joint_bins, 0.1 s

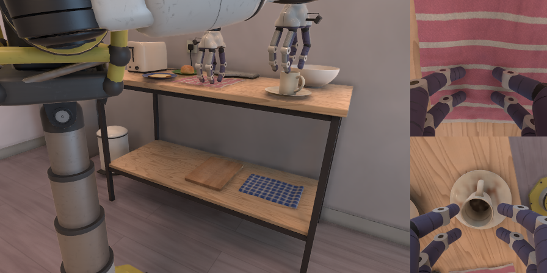R joints 100 -1 -84 47 -88 96 34, 879 34 1030, 8 5 -100, -96 -25 -9, 78, tips 30 -52 234, 29 52 234, -29 51 234, -29 -52 234. L joints -50 141 39 97 -60 67 69, 722 418 925, 0 0 -100, 86 52 0, 55, tips 29 40 235, 29 -40 235, -29 -40 234, -29 40 235. Torso joints 571. Camera 6 -818 1140, 45 82 -36, 88 -48 3

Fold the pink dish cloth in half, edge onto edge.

129 127 128 129 129 129 130 99 128 128 128 128 128 128 128 128 128 128 128 128 128 128 128 128 128 128 128 70 128 128 128 128 128 128 128 128 128 128 128 128 128
